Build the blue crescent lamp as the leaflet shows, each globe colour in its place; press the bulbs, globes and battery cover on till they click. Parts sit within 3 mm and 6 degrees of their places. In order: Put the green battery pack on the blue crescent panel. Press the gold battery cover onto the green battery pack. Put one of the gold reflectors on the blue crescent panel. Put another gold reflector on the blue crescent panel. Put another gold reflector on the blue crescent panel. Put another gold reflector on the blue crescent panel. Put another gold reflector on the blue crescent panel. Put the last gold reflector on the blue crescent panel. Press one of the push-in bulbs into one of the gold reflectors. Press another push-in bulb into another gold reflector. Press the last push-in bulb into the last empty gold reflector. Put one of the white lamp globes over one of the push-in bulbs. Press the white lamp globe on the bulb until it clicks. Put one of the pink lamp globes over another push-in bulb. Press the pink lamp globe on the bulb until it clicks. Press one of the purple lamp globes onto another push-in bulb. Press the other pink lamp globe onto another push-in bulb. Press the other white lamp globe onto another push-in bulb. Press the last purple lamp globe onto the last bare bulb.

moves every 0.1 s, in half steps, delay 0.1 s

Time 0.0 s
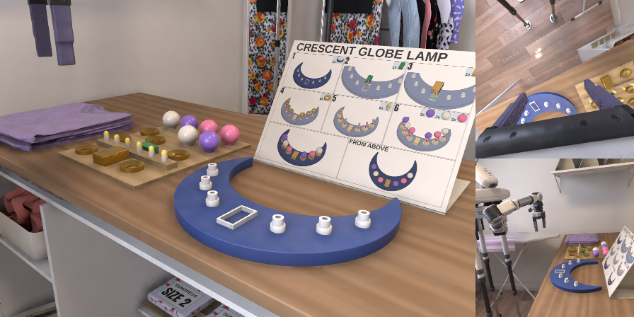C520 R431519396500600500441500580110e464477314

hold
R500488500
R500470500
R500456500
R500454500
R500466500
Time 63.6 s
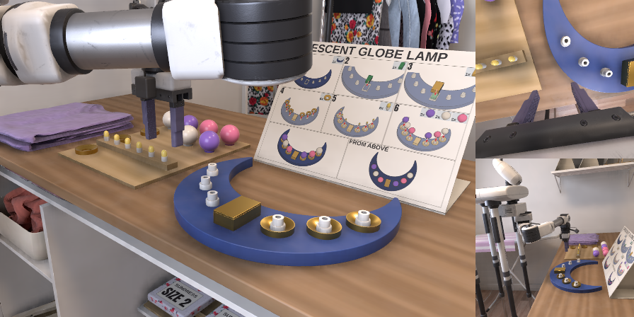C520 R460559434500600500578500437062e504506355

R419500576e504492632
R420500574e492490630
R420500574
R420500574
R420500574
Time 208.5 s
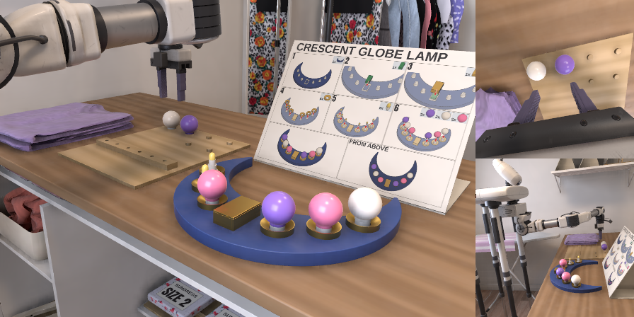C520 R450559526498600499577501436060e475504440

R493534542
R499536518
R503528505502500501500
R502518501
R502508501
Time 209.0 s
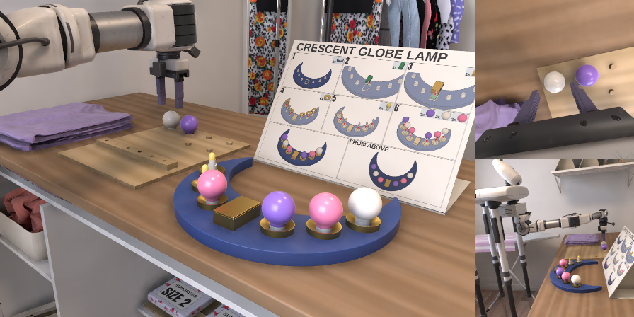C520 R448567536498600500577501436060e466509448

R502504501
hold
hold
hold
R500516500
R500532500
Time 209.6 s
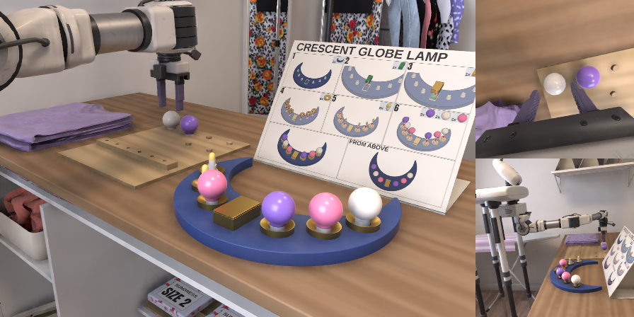C520 R448568536498600500577502436060e466509448

R500542500
R500542500
R500534500
R500524500
R500512500
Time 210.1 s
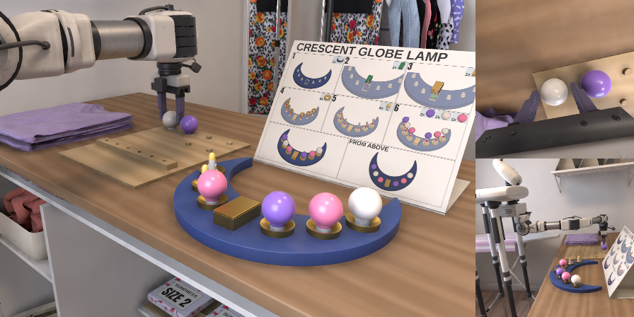C520 R448578536498600500577502436060e466514448

R500506500
hold
R500502500501500498460
R500500500501500498460
R500498500500500500460
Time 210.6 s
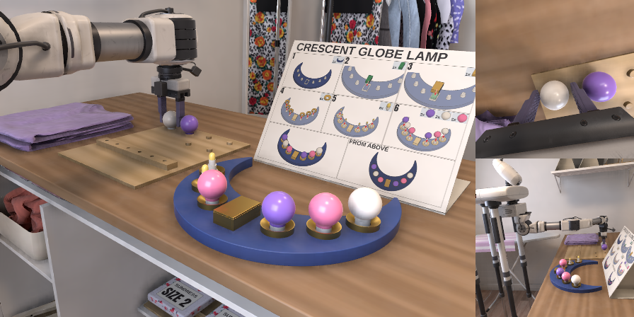C520 R448580536498600500577502436060e466515448

hold
R500500500500500500460
R500500500500500500490
R500500500500500500490
R500500500500500500490
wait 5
R500476500
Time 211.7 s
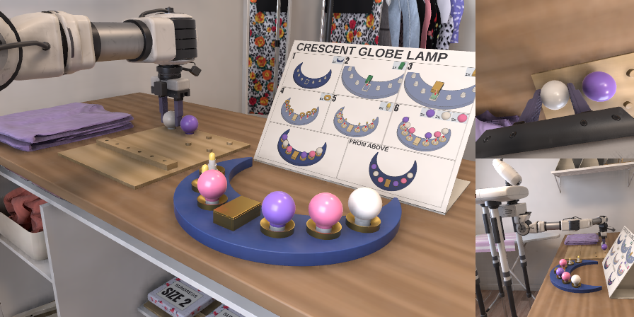C520 R448579536498600500577501436048e466515448

R501450498
R503422490
R506410477
R515418452
R520438427
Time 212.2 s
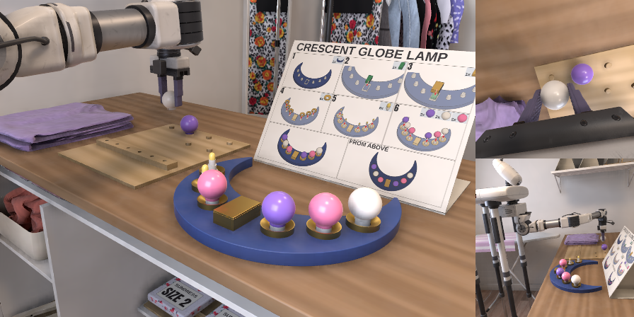C520 R449562533499600501577501436048e469507445

R527462410e575482429
R529482400e575496421
R530496398498500501490
R530502396498500501490
R530502396498500501490
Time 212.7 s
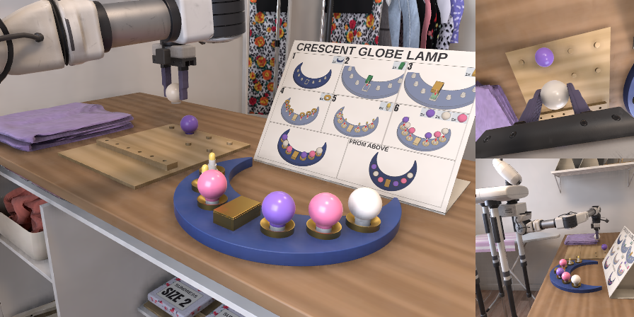C520 R457555508499600501577501437047e488502426

R530500396
R528502396
R528502398
R530502398
R530500396e526510397
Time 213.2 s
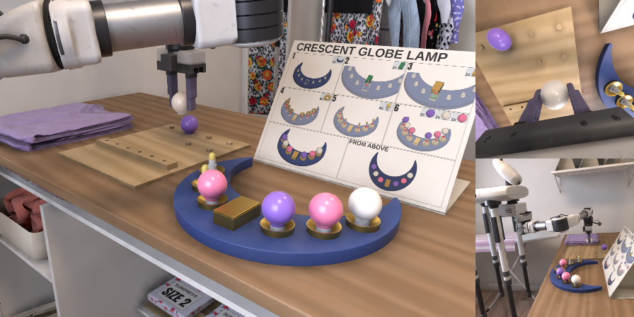C520 R465555480500600501577501436047e501502401

R530500396
R530502396
R530502396
R530502396
R530502396
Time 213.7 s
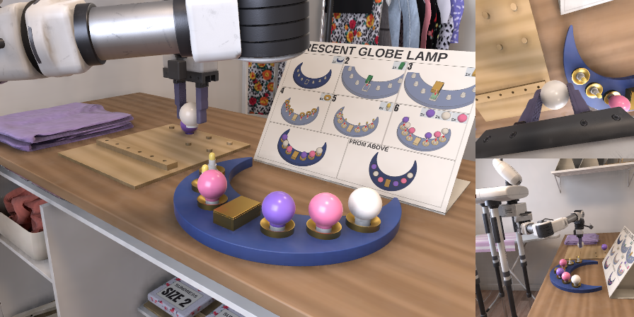C520 R473555453500600501577501436047e506503371

R530504398
R529510402e475524392
R526520412498498501500e472528403
R519538437
R511550459
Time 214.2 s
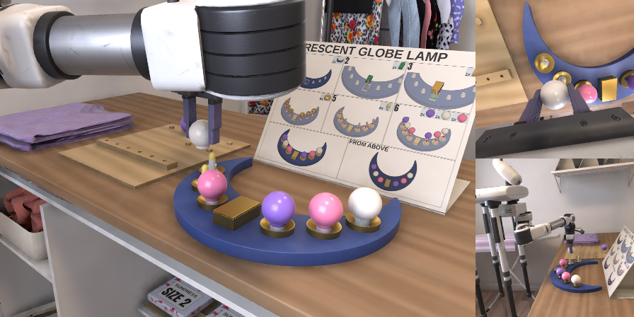C520 R481558428500600501578501437047e500508342

R505550481
R502542494501500498500
R500528500
R499516502
R500508500
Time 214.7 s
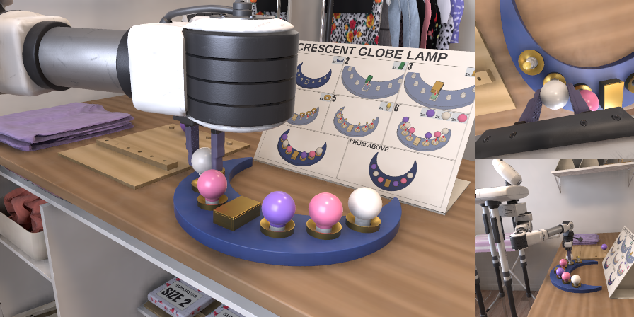C520 R482569424500600500578500437047e498514335

hold
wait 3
R500500500
R500504500
R500510500
R500514500
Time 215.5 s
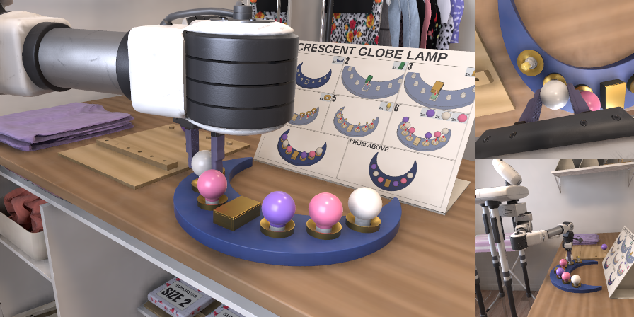C520 R481570424500600501578500437047e498514335

R501524498
R501532498
R499540498
R499532502
hold
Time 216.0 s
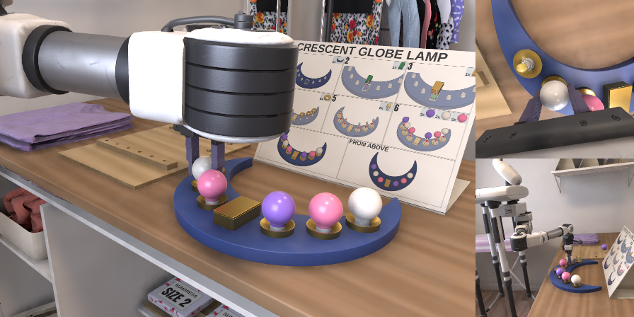C520 R482574424501600500578500437047e498516335

hold
R500510500
R500504500
hold
R500502500
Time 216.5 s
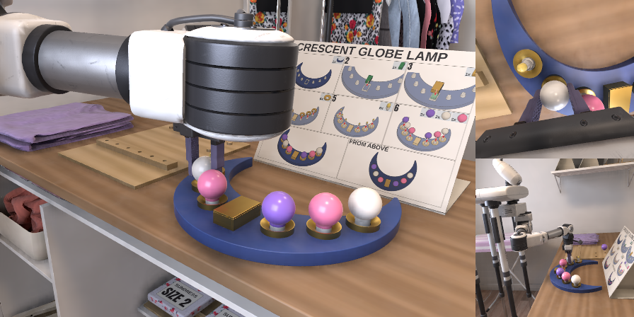C520 R481574424501600500578500437047e498516335

hold
hold
R500502500499500502513
hold
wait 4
R499478502
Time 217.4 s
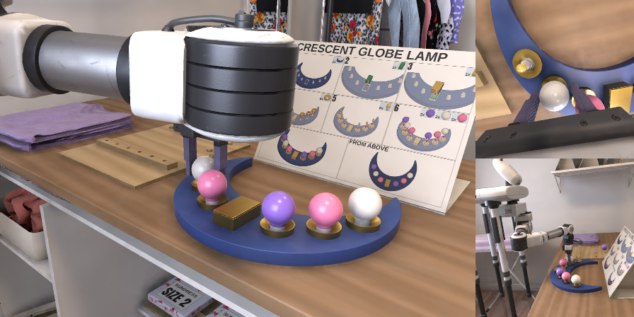C520 R481574424500600500578500437060e498516335

R498452506
R495436528
R490436553
R487454579502502501500
R483474595
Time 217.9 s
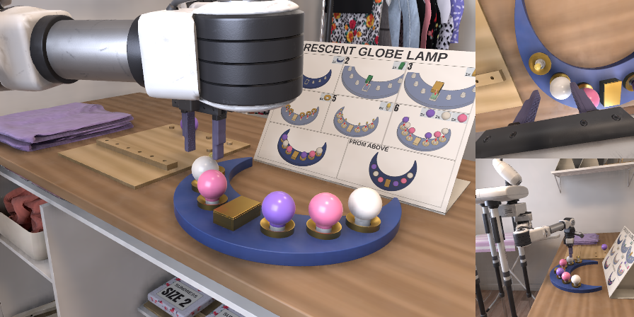C520 R480562430500600500578500437060e501509342

R481490601500500500500e523492614
R480498602e517498612
R480500602
R480500602
R482502603
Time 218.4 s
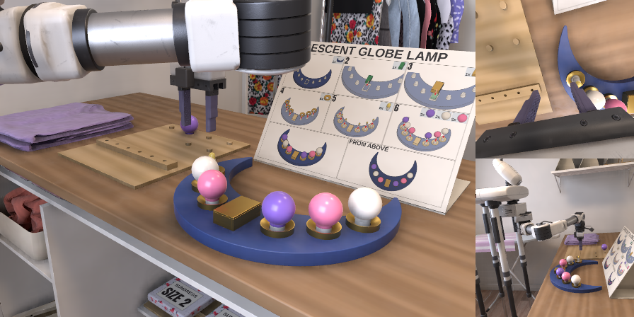C520 R475558456499600500578501437060e506506371

R482502603
R480500602
R480500602
R482500603
R482500603
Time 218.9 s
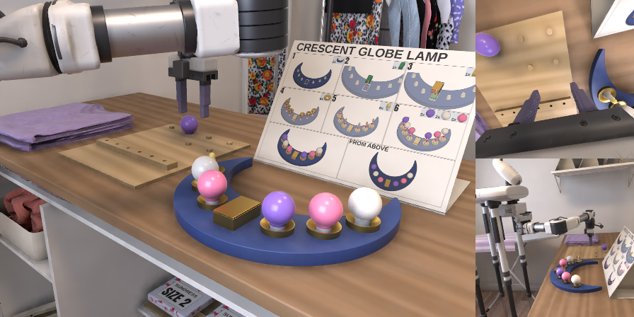C520 R470558483499600500578501437060e502505399

R482500603
R483502601
R484506597
R486510591
R487520577
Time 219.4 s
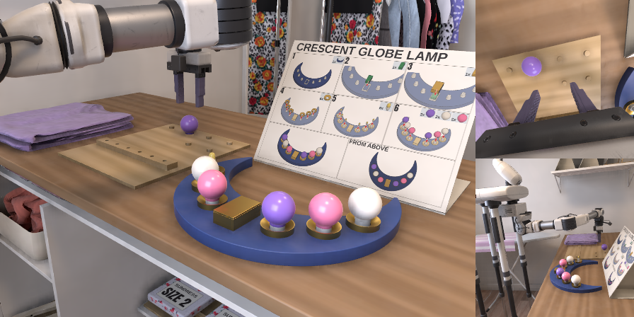C520 R464559511498600499578501437060e489505424

R491528562
R496534538
R500536516
R503528503
R502516501
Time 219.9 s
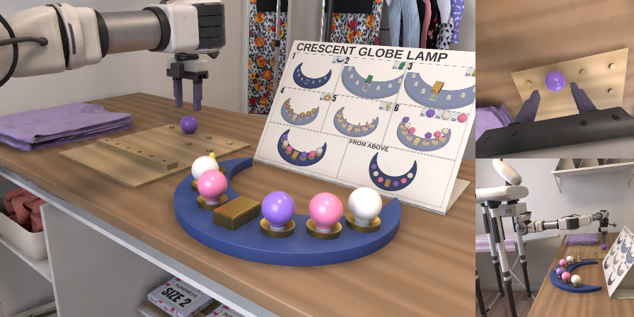C520 R462566524498600499578501437060e480509436

R500508500
hold
hold
hold
hold
R501516498
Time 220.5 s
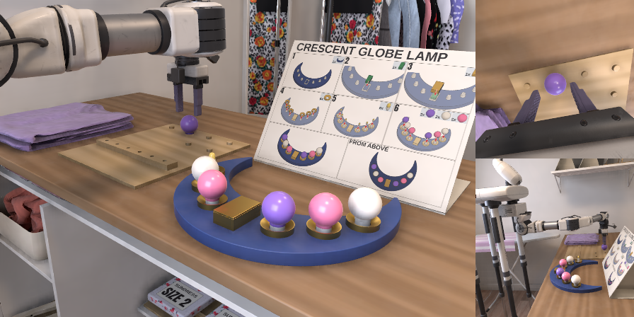C520 R462569525499600500578501437060e480510436

R501532498
R502540501
R502540501502500501500
R500534500
R500524500
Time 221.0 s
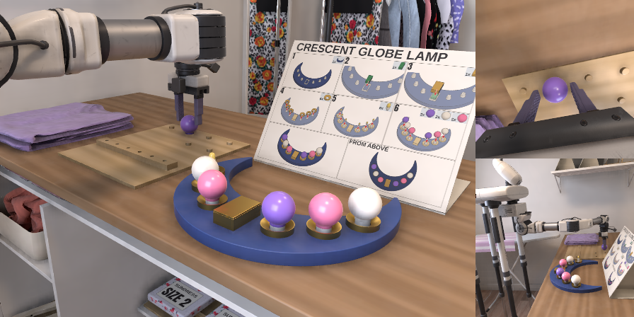C520 R462576524498600500578502437060e480513436

R500512500
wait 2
R500500500500500500460
R500500500500500500460
R500500500500500500460
hold
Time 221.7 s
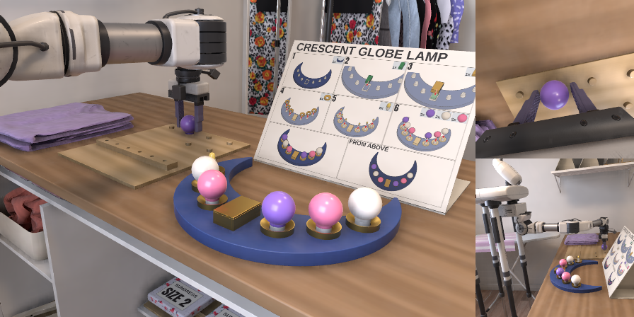C520 R462579524498600501578502437060e480515436

hold
R500500500500500500490
R500500500500500500490
R500500500500500500490
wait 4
R500476500
R501448498
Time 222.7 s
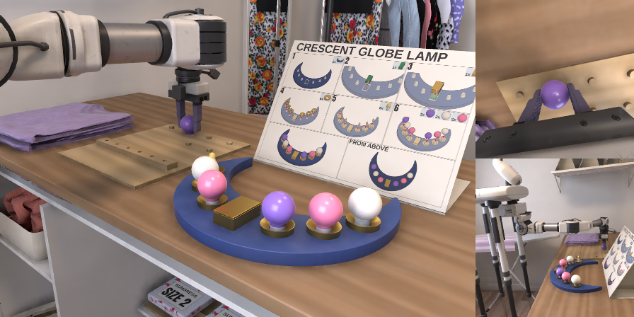C520 R462579524498600501578502437048e480515436

R501420490
R505408474
R512418447e537466456
R521440421
R526466403
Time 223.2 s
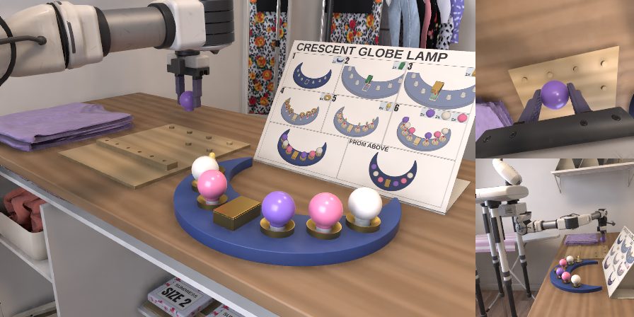C520 R463560518499600501578502437048e485506430

R526484395
R525494393
R525500393
R527502391
R527502391
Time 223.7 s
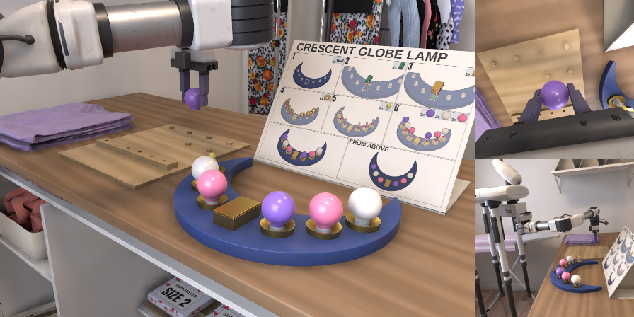C520 R470555491499600502578502437048e499503405

R527502391498500501500e525506393
R525502391e518514395
R525502391e511510389
R527504393e504506385
R526512397e497512389
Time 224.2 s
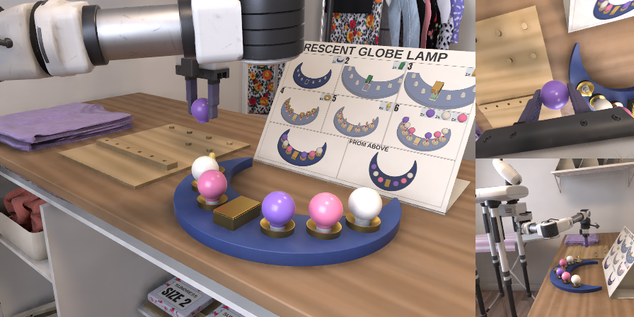C520 R478555463499600501578501437048e506505376

R523522407e491518402
R517538430
R510550455
R506552479
R502542494
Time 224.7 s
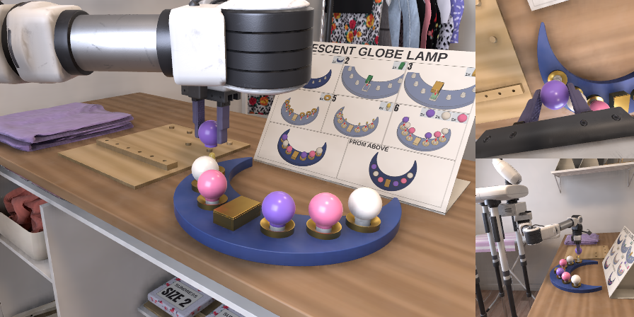C520 R483563442499600501578501437048e504510353

R500528500
R500518500
hold
hold
hold
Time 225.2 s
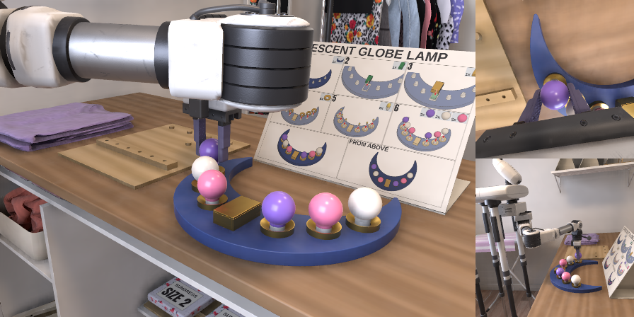C520 R483570441499600501578501437048e504513352

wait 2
R500502500
R501504498
R501508498
R500514500
R498520499
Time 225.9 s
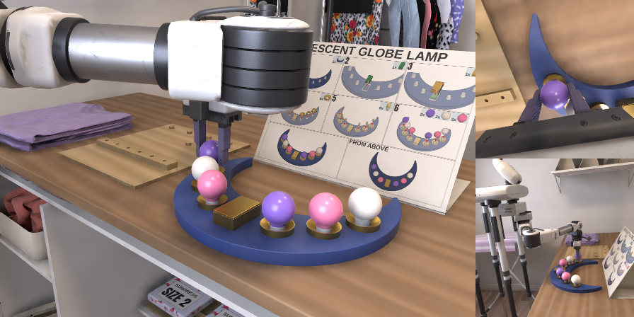C520 R483571441499600501578501437048e504514352

R498522499
R500520500
R500524500
R500524500
hold
R499516498
R498510499
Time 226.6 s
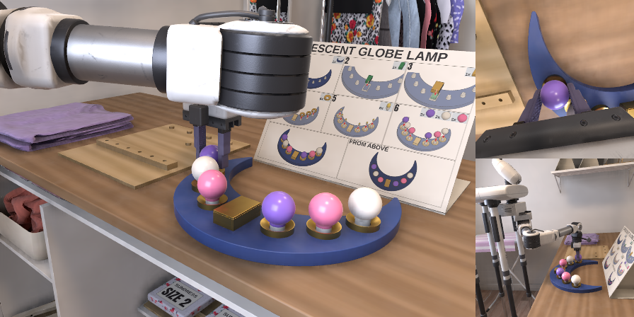C520 R483573441500600502578502437048e504515352

R498508499
hold
hold
R500500500500500500500
hold
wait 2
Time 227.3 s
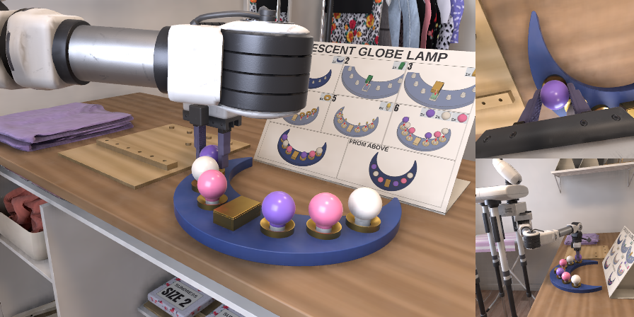C520 R483573441499600502578502437048e503515352

R500500500500500500512
hold
hold
hold
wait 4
R500484500498500499500
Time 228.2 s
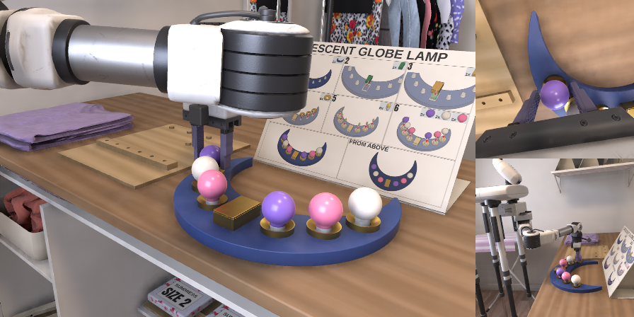C520 R483573441499600502578502437060e503515352

R498462499
R499434502
R500416500499500502520
R498408499
R496408499
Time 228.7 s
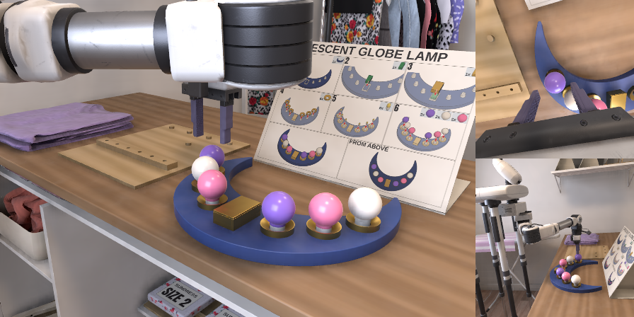C520 R483558441499600501578501437060e504508353

R498420499
R498434499500500500500
R498452499
R499468498e495472495
R499486498
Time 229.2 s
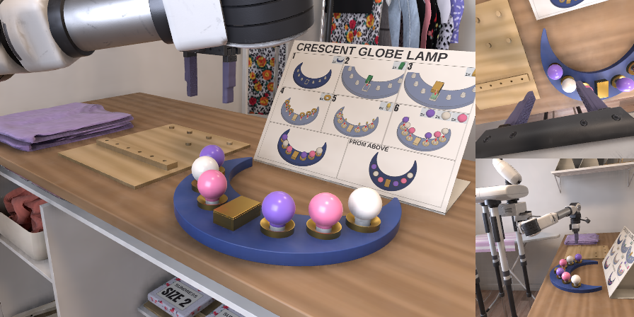C520 R483540440500600501578501437080e503497353

R500496500
hold
hold
hold
hold
